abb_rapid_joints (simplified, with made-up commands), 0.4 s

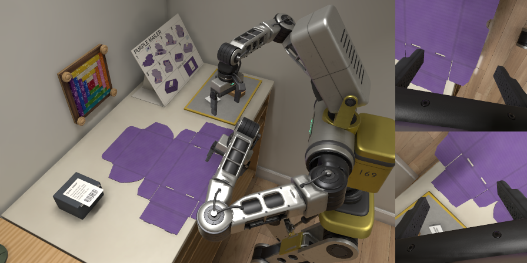R joints 119 30 -99 100 -65 91 -81, 407 -92 247, 0 0 -100, 51 86 0, 101. L joints 80 38 -74 134 -107 101 -4, 353 102 143, 31 -3 -95, -95 9 -31, 104. Torso joints 363. Base. Camera 178 819 1010, 25 -68 -69, -94 -34 0
T_ROB_R: MoveAbsJ [118.5,29.9,-99.2,100.5,-64.8,91.2,-80.6], v10, fine, tool0;
T_ROB_R: g_MoveTo 101.0;
T_ROB_L: MoveAbsJ [80.3,38.0,-74.5,134.0,-107.3,101.4,-4.4], v10, fine, tool0;
T_ROB_L: g_MoveTo 104.0;
Set_torso [363.3];
Set_base [0.0,0.0,0.0];

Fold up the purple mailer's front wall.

T_ROB_R: MoveAbsJ [117.4,26.7,-106.2,98.8,-66.5,83.5,-49.9], v150, fine, tool0;
T_ROB_R: g_MoveTo 93.0;
T_ROB_L: MoveAbsJ [78.5,38.3,-76.2,134.2,-110.2,100.2,-4.5], v40, fine, tool0;
T_ROB_L: g_MoveTo 97.0;
Set_torso [364.9];
